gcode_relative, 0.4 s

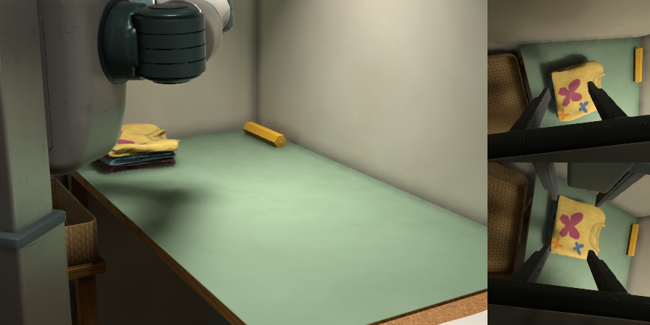R 554 168 937, 52 -11 -85, 66 -58 48, 79. L 633 255 936, 39 -28 -88, 66 -58 48, 79. Base. Camera -967 -721 1332, 90 32 -29, 33 -94 0

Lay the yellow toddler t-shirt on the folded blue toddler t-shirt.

T1 G91 G1 X13.8 Y-19.3 Z40.6 A5.4 B6.3 C0.3 S100.3
T2 G91 G1 X14.1 Y-19.1 Z40.7 A5.3 B6.0 C0.3 S100.5
